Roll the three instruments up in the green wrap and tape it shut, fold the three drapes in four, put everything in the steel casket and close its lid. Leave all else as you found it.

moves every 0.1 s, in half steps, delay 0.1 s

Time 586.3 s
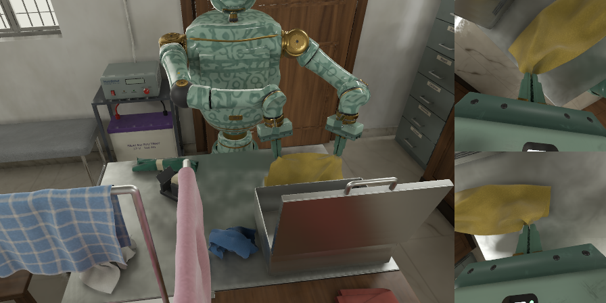C536 R537672472514599490403512480002e458618489 L590672473493599488436505577002e623645540

R514430502491492491500 L513430506493512505500
R515428518493492493500 L515430520492510503500
R514426526493492495500 L514428526493510505500
R514428526493492495500 L514426526493510505500e526456523
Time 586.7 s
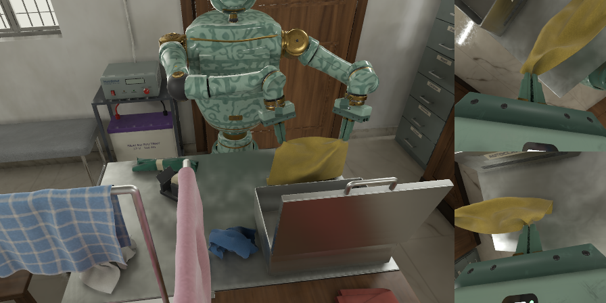C536 R540659472521597485405516474002e457611488 L593658474489598483442507581002e629636541

R514428526493494493500 L514428526493510505500e521460521
R514430526493494493500 L514432526494510503500
R509444523495494497500 L509444523496506503500
R507458519498496500500 L507456519498504500500
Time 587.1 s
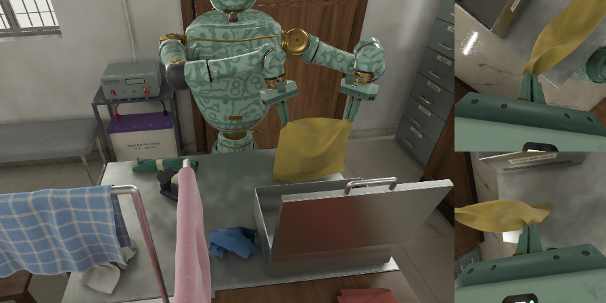C536 R543641479526594481407519468002e457601488 L597641480484596479448510585002e634626546

R505464518 L505464518500504500500
R504464516500498500500 L505466518500504500500
R505464518 L505464518500504500500
R505464518500498500500 L505464520
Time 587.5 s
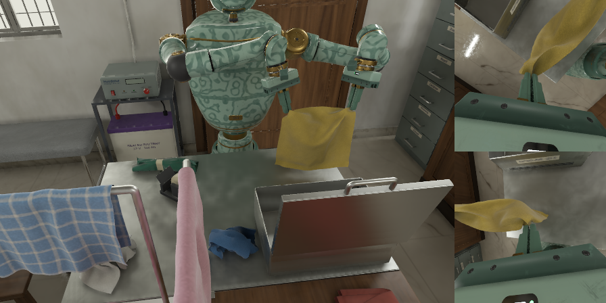C536 R545633482526594481408519466002e459594489 L598633484484596478451511586002e637619549

R505466518498496500500 L505464520500502500500
R505468518 L505466518500504500500
R502478512 L503480510e503476508
R501492504 Le503490508
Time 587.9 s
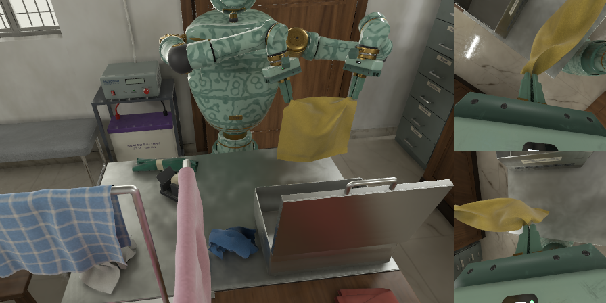C536 R546627485527594480409518464002e460588490 L599626487483596479452511587002e638612552

hold
hold
L498498502
hold
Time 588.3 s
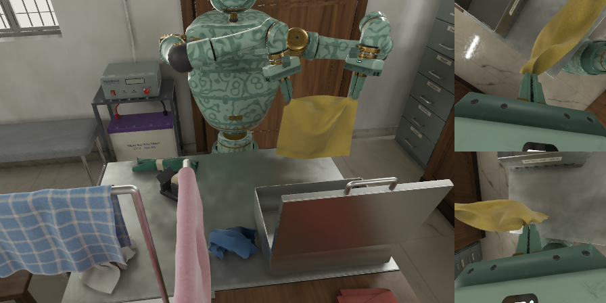C536 R546626486527594480409518464002e461588490 L599626488483596479453511587002e639611553

hold
hold
hold
hold
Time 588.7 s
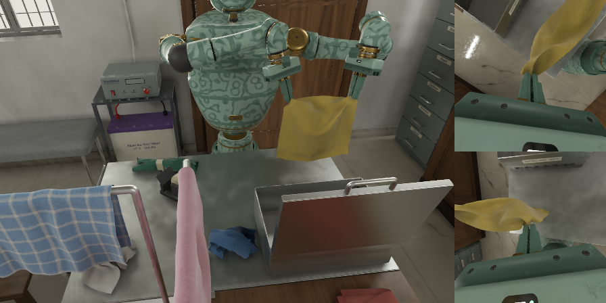C536 R546626486527594480409518464002e461588490 L599626488483596479453511587002e639611553

hold
hold
hold
hold
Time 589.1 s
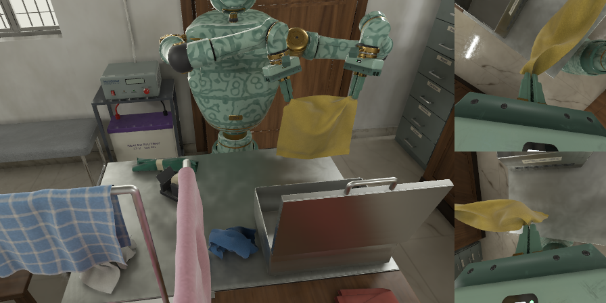C536 R546626486527594480409518464002e461588490 L599626488483596479453511587002e639611553

hold
hold
hold
hold
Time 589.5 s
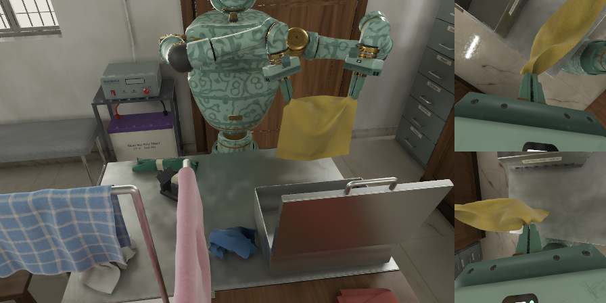C536 R546626486527594480409518464002e461588490 L599626488483596479453511587002e639611553

hold
hold
hold
hold
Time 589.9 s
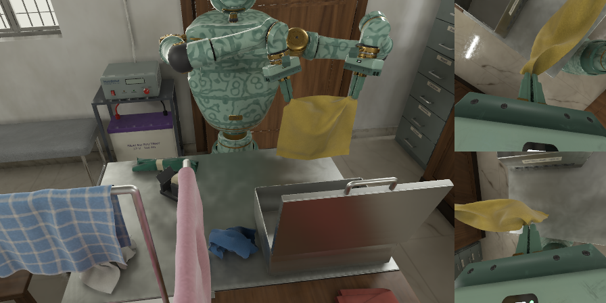C536 R546626486527594480409518464002e461588490 L599626488483596479453511587002e639611553

hold
hold
hold
hold
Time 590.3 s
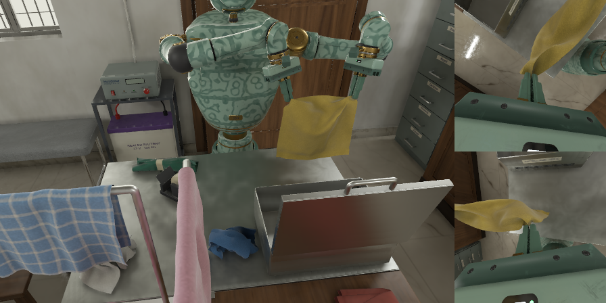C536 R546626486527594480409518464002e461588490 L599626488483596479453511587002e639611553

hold
hold
hold
hold
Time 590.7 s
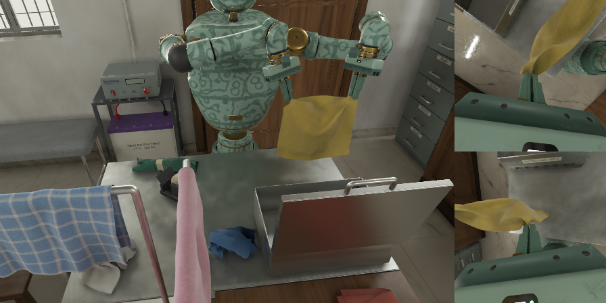C536 R546626486527594480409518464002e461588490 L599626488483596479453511587002e639611553

R475502481499502504500e483508494 L475504479498496500500
R450506461499504506500 L450508459498492500500
R438510450499504504500 L438508448498492498500e475516423
R438510450499506506500 L438506450498492498500
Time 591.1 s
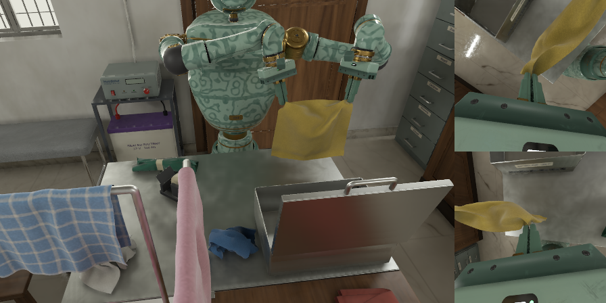C536 R539627480524595479407516466002e457589489 L592627482484596478450511586002e636614545

R443506456497506507500 L441506454498490500500
R443506456497504507500 L441508454496490501500
R441508452499504506500 L439508452496490501500
R441510452499506506500 L439508452498490500500
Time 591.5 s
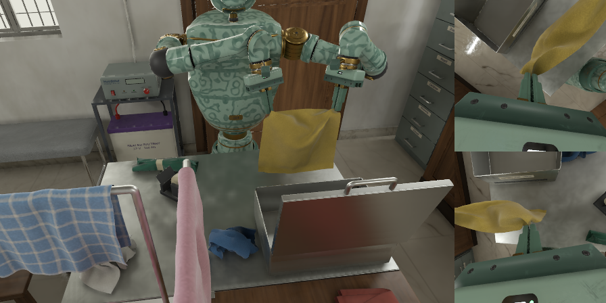C536 R526629470519595477406511469002e446590487 L579629471486596476444513582002e630616530

R443508454497506507500 L441508454498492500500
R441508456497504507500e461514498 L441510454496492501500e451516442
R437512459e453524499 L437514457e448520445
R432518461 L432518461e446518449
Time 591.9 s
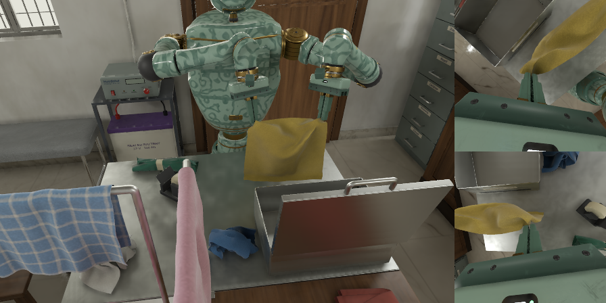C536 R513631460514596475404507472002e437593487 L566631461488596474439514578002e620617516

R430518464 L428520464e445518453
R430518464 L428520466e441518456
R430518464500502500500 L430520464e438520461
R430520464 L432522463e436520465
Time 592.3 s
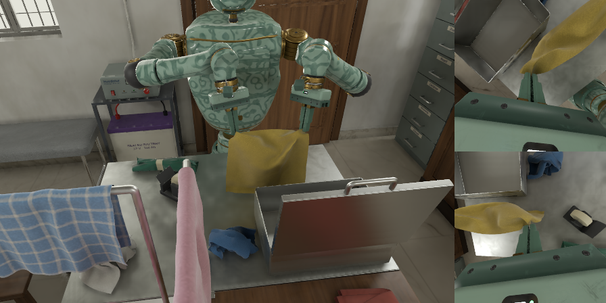C536 R498636451514596475404507472002e425599488 L550636453488596474439514578002e608620505

R432520463 L430522464e433520467
R437522471 L435522471e437522473
R460528500 L460528500
R486532530 L486536530
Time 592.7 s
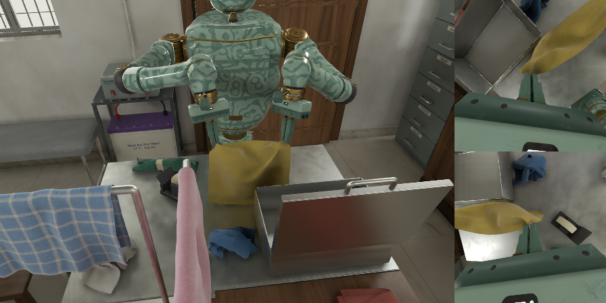C536 R483641444514596475404507473002e415604490 L536640446488596474439514578002e593624498

R501534546 L501538546
R501534548 L503538548502500502500
R497538547504502501500 L499538547506498499500
R497538547507502503500 L499538547508496499500
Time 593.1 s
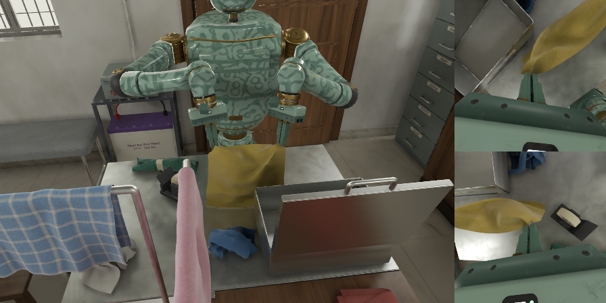C536 R483649454514596475404506473002e409609492 L536649455488596473438514578002e596630502

R499536547508502503500 L501538546510496499500e512518516
R499534547508504503500 L501536546510496499500
R499536547508504503500 L499536547508496499500
R499538547508504501500 L499538547508496499500
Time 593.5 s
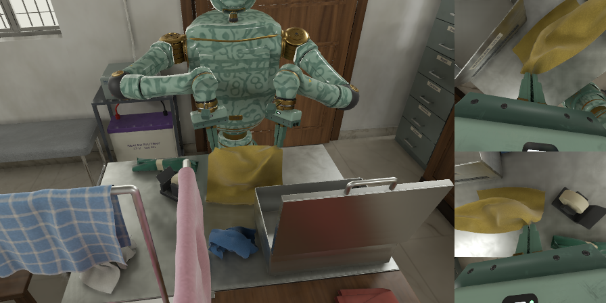C536 R482657464511597480403506476002e407611494 L535657465490597479436510576002e600634505

R499542549510504503500 L499542549510496497500
R497544551510504503500 L499546551512496496500
R497546551510504503500 L499548551512496498500e505528520
R497548551510506503500 L499548549510496499500
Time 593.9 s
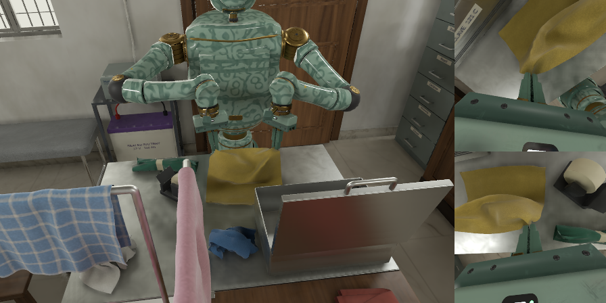C536 R482666474509599486402506479002e406615495 L535667476492599486434505575002e602637508

R499548551510506503500e501532506 L499546549510494499500
R499548551510506503500 L499548551510494499500
R497550551509506505500 L500552553510494497500
R497554551509506505500 L500554553510494497500
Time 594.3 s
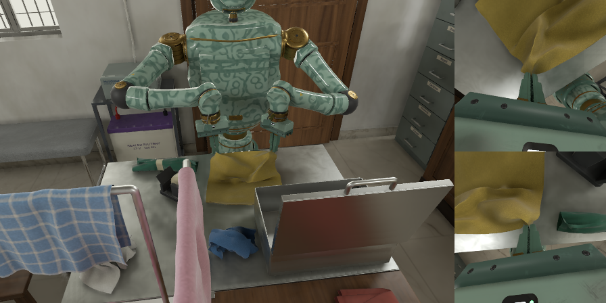C536 R482677485507600494401505484002e406621496 L535678487494600493431501572002e604643513

R499556551509506505500 L499556551510494497500e498534527
R499554551509506505500 L499554549510494497500e496536527
R500542538507506503500 L500544538505496495500e495526521
R499530524503504504500 L500532526501498496500e496518515
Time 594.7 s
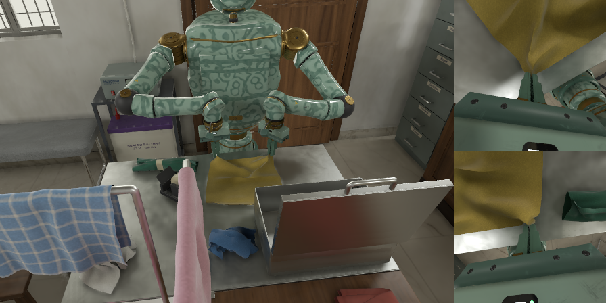C536 R481689496503600500401503489002e408628497 L535690497497600499428498569002e604650519

R499526520501504504500 L499526520501498496500e496516513
R498524516499504504500 L498524516501496496500
R499514510 L499514510
L501504504
